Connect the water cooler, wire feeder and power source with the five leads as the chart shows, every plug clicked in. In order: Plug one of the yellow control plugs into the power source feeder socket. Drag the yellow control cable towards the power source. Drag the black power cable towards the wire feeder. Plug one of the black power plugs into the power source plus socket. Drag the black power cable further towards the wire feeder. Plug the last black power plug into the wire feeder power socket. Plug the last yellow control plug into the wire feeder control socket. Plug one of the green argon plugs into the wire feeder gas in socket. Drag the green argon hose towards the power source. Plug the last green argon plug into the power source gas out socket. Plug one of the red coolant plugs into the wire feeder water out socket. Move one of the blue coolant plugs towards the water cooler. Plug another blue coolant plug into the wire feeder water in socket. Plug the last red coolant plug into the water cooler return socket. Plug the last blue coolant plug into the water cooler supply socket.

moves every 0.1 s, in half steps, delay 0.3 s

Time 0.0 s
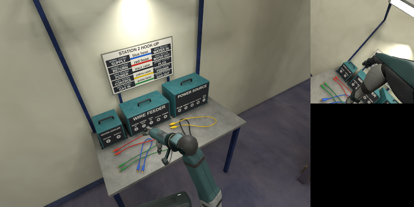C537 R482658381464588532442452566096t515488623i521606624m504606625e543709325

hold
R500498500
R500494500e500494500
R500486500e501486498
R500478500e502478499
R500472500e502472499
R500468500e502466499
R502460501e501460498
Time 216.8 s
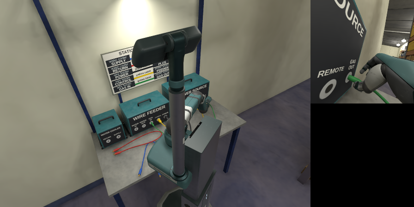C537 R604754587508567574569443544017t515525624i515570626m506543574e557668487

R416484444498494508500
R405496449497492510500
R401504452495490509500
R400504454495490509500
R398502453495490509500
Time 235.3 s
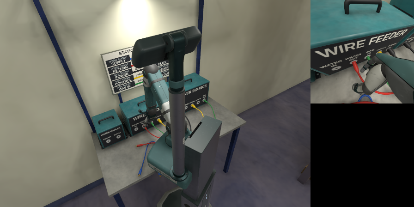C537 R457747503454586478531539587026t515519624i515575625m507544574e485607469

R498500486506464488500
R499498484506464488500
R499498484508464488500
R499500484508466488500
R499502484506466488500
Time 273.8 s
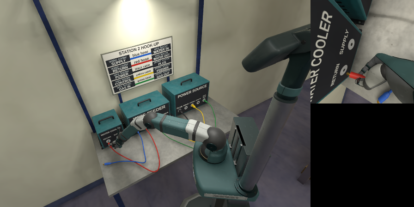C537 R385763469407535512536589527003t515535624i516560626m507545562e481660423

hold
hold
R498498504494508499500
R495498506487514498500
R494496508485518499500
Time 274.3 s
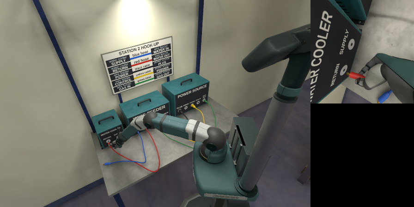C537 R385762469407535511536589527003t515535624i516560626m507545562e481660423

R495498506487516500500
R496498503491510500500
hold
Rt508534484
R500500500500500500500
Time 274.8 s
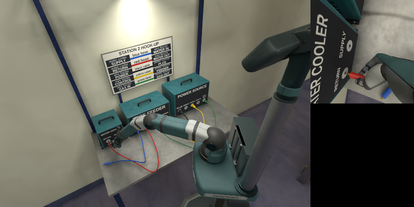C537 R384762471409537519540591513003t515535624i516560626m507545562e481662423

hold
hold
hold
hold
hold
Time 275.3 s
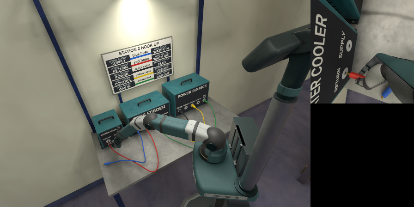C537 R384762471409537519540591513003t515535624i516560626m507545562e481662423

hold
R502496501
R501494503
R497496505
R496498507
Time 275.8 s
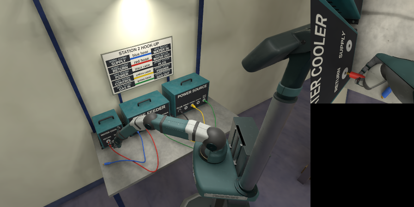C537 R384762471409537519540591513003t516535624i516560626m507545562e481662423

R495500511
R494498512501500498500
hold
hold
hold
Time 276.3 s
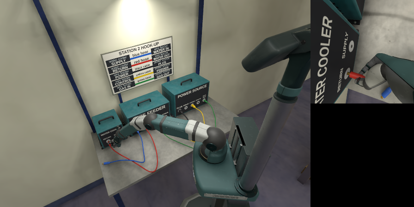C537 R383761473409538519541590513003t516535624i516560626m507545562e481663424

R496504507503502511500
R495504511508504520500
R493502514507504517500
R492498516
R488494519501502503500
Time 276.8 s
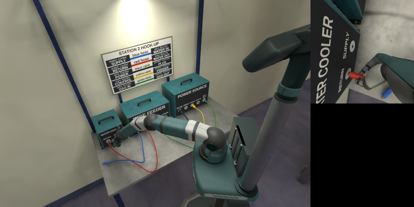C537 R382762474407532521535592516003t515535624i515560626m507545562e481664424

R487492520
R487492520
R488492519t505533484
R490492515501502503500
hold
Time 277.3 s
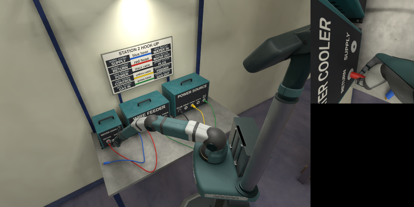C537 R381762475407529522533593516003t515535624i515561626m507545562e482666424

hold
R495496506
R498498499501500503500
R502498496
R503498495
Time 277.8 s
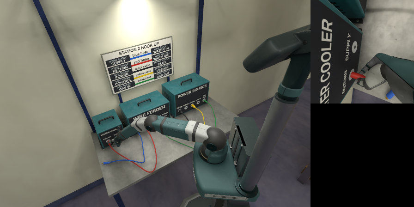C537 R381762475407529523533593515002t514536624i515561626m507545562e482666424

hold
R503498495
hold
hold
Rt502526489i505472487
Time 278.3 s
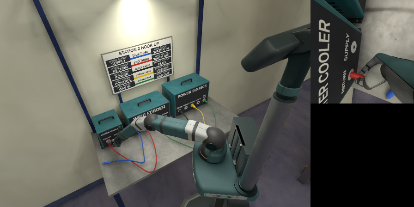C537 R382762475407528523532594515003t515535624i515561626m507545562e481665424

Rt500509497i501490497
Rt500499500i500501500
Rt500497500i499503500
R502500496t500495500i500504500
Rt500488500i500509499m500499505
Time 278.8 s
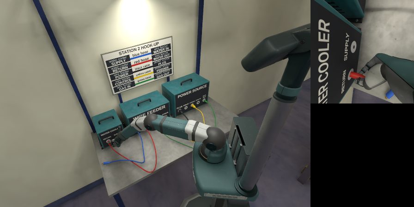C537 R382762475407528523532594515004t516534624i515563627m507545563e481664424

Rt500491500i500508498m500499504
Ri500504499m500499509
Ri500499500
Rm499500506
R503498499
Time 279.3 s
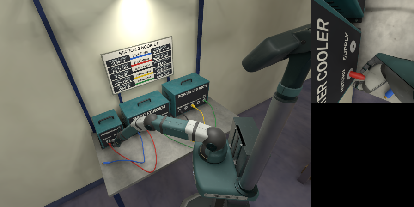C537 R382762474407528523532594516019t515524624i515572625m507543568e481664424

R518486496
R535470489m500500501
R548452477501498498500
R553446471504494497500
R568454485513488496500
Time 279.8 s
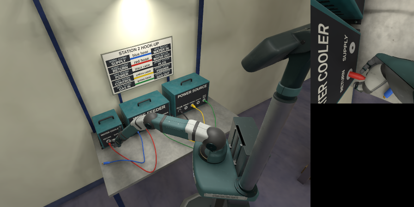C537 R385759473407528523532594516018t515523624i515570626m506543573e482657424

R587472506522482493500
R597486525525480490500
R598494532528480490500
R597498534529478488500
R598498537530480486500
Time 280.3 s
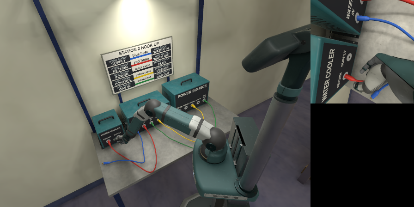C537 R405749472406530516533589532018t515523624i515570626m506543574e487637426

R599498539528480485500
R600498538529482483500
R600498538529482483500
R601498536529484483500
R600496538528484481500
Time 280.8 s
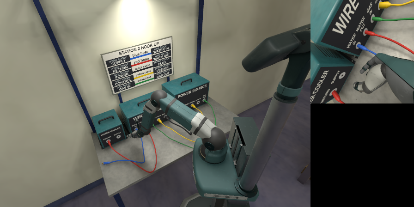C537 R430749481408538508535572559018t515523624i515570626m506543574e497629435

R600496538527486478500
R600498538527486478500
R601496536527486478500
R601496536526488475500
R599496535524488474500
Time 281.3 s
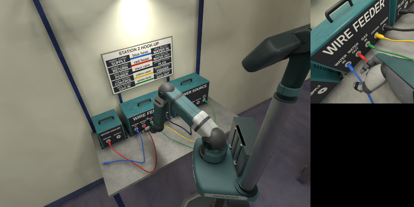C537 R456749491415552506536548580018t515523624i515570626m506543574e508625444

R597498534523488473500
R597498534524490472500
R598496537522490471500
R591496533519492472500
R559498521512494481500
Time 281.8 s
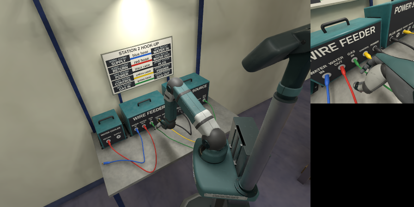C537 R482748500428569511534520592018t515523624i515570626m506543574e521622451

hold
R504500502
R502500501
hold
hold
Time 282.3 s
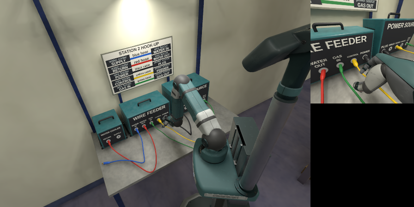C537 R495748504438577515531507595018t515523624i515570626m506543574e527621454

hold
R500500500
hold
hold
B503500503
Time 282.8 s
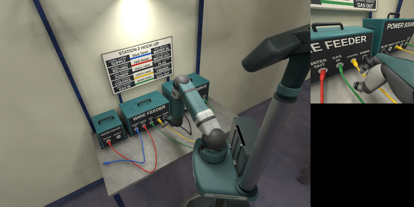C537 R495748504438577515532507595018t515523624i515570626m506543574e527621454

B512500514
B525501529
B538501544
R494502499 B548502555
B557503566
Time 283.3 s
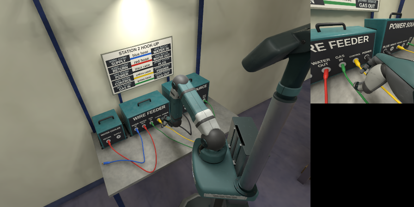C537 R486748502437576513528507596018t515523624i515570626m506543574e520621453

R498500499 B563504574
B566505576
R497500497 B566505575
B563504571
R503498500501500501500 B557504564
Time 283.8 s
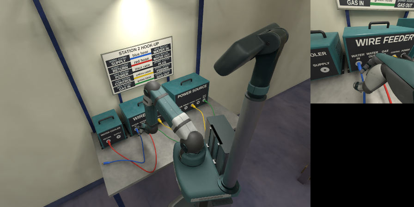C537 R430748478436577497504507600018t515523624i515570626m506543574e476621439

B549503556
B539502543
B526501528
B512501514
R505498504
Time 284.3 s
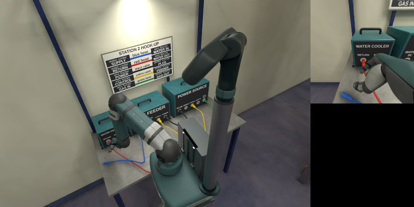C537 R385748445438577484482507598018t515523624i515570626m506543574e438622417

hold
hold
hold
hold
hold
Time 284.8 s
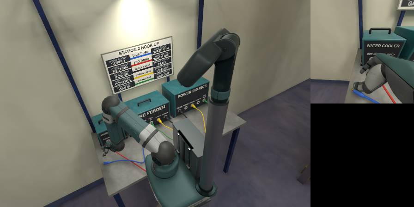C537 R381748442438576482480507598018t515523624i515570626m506543574e435622414

B500500500 E499500
E486500
E458500
E426500
E403500
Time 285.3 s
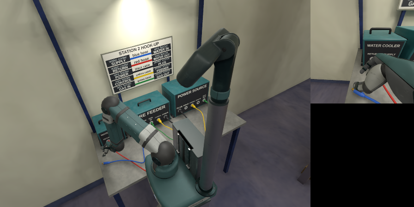C537 R381748441438576482480507598018t515523624i515570626m506543574e435622414

E400500
E418500
hold
hold
hold
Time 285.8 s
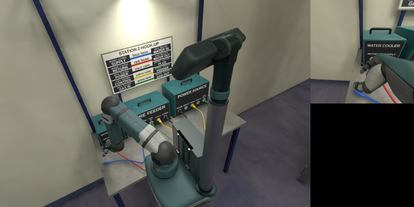C537 R381748441438576482480507598018t515523624i515570626m506543574e435622414

hold
hold
hold
hold
R520532501500502500500t500501500i500497499
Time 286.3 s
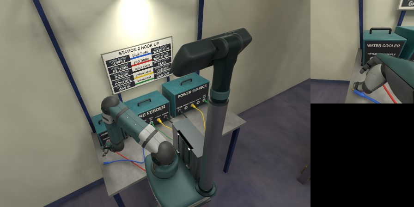C537 R381748441438576482480507598018t515523624i515570626m506543574e435622414

R539566502500506500500t500506499i500493498m500500499
R551582501500508500500t500502500i500497500m500501500
R547576501500508500500t500506499i500494499m500500498
R531548500t500498501i500503501m500500501
R513518502
